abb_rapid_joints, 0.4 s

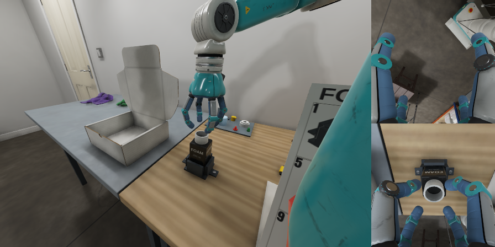R joints 81 87 -90 138 -93 69 101, 315 -313 150, 2 1 -100, -83 56 -1, 50, tips 0 -32 123, 31 0 123, 0 32 123, -31 0 123. L joints 76 79 -36 115 -67 115 -29, 358 327 378, 0 0 -100, 0 -100 0, 126, tips 0 73 123, 73 0 123, 0 -73 123, -73 0 123. Torso joints 467. Base. Head -46 26. Camera 141 -66 292, 63 -65 -43, -72 -70 0
T_ROB_R: MoveAbsJ [80.6,87.1,-89.6,137.7,-93.4,69.3,101.3], vmax, fine, tool0;
T_ROB_R: g_MoveTo 49.7;
T_ROB_R: Set_thumb [0.0,-31.6,123.1];
T_ROB_R: Set_index [31.2,0.0,122.9];
T_ROB_R: Set_middle [0.0,31.6,123.0];
T_ROB_R: Set_ring [-31.5,0.0,123.1];
T_ROB_L: MoveAbsJ [76.4,79.0,-36.3,115.1,-66.6,114.9,-29.4], vmax, fine, tool0;
T_ROB_L: g_MoveTo 126.1;
T_ROB_L: Set_thumb [0.0,72.7,123.1];
T_ROB_L: Set_index [72.8,0.0,123.1];
T_ROB_L: Set_middle [0.0,-72.8,123.1];
T_ROB_L: Set_ring [-72.8,0.0,123.1];
Set_torso [467.2];
Set_base [0.0,0.0,0.0];
Set_head [-45.7,25.6];

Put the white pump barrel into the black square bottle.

T_ROB_R: MoveAbsJ [80.4,96.9,-87.2,127.2,-84.1,71.2,61.7], vmax, fine, tool0;
T_ROB_R: g_MoveTo 55.1;
T_ROB_R: Set_thumb [0.0,-33.8,123.1];
T_ROB_R: Set_index [33.8,0.0,122.9];
T_ROB_R: Set_middle [0.0,34.3,123.0];
T_ROB_R: Set_ring [-34.4,0.0,123.1];
T_ROB_L: MoveAbsJ [76.3,79.0,-36.3,115.1,-66.6,114.9,-29.4], vmax, fine, tool0;
Set_base [0.1,0.0,0.0];
